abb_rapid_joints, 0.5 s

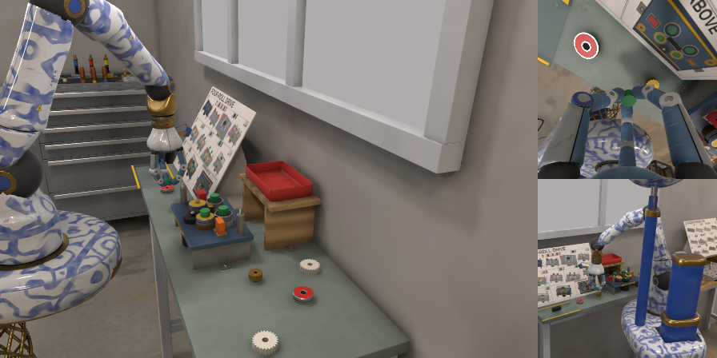R joints -16 18 43 120 -17 48 129, 283 303 74, 1 0 -100, 51 -86 1, 14, tips 0 -13 144, 14 8 146, -14 8 146. Torso joints 493. Base. Camera 567 -746 502, -1 93 -37, 100 2 2
MoveAbsJ [-16.2,18.0,43.4,119.7,-17.3,48.3,129.2], vmax, fine, tool0;
g_MoveTo 13.9;
Set_thumb [0.0,-13.1,144.3];
Set_index [13.7,7.9,145.9];
Set_middle [-14.0,7.5,145.7];
Set_torso [493.0];
Set_base [0.0,0.0,0.0];

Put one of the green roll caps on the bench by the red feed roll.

MoveAbsJ [-23.1,25.1,37.3,122.3,-24.5,39.3,139.0], vmax, fine, tool0;
g_MoveTo 1.8;
Set_thumb [0.0,-1.1,137.8];
Set_index [-4.8,-2.0,133.4];
Set_middle [5.0,-1.5,133.7];
Set_base [-0.1,0.0,0.0];
